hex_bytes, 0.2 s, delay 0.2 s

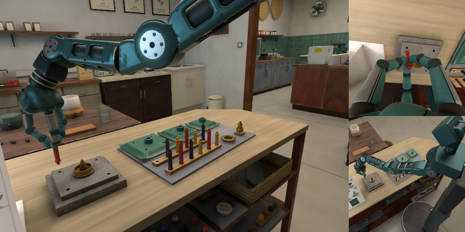R -342 226 518, 1 100 0, 97 -1 26, 8, tips 0 -9 152, 14 8 152, -11 6 152. Base. Camera 360, -1 30 95, 100 4 0

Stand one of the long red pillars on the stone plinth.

800800800800800800FFF800800800800800800800800800800800800
